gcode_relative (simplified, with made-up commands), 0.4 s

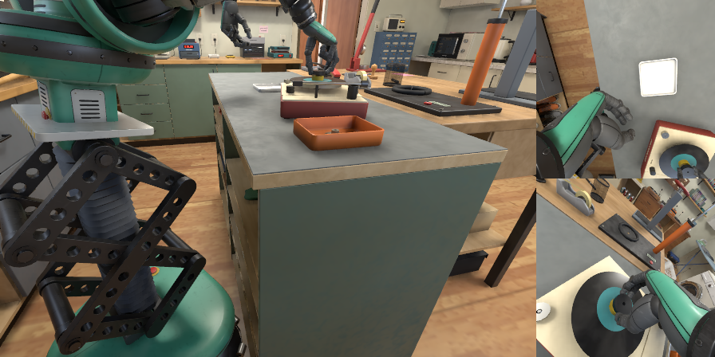R 599 -179 969, 0 2 -100, 83 -56 -1, 33, tips 14 23 124, 24 70 125, 6 70 125, -10 42 57, -22 42 52. L 587 133 1050, 0 -82 -57, 0 -57 82, 14, tips 15 -32 125, 24 -61 125, 6 -61 125, -10 -40 66, -21 -39 60. Base. Camera -158 -677 1057, 65 60 -47, 69 -73 1

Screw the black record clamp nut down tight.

T1 G91 G1 X0.4 Y-0.6 Z0.9 A-0.4 B-0.4 C-43.8 S17.6
T1 M100 (thumb) 0.9 1.5 0.0
T1 M100 (ring) -0.9 1.1 -0.9
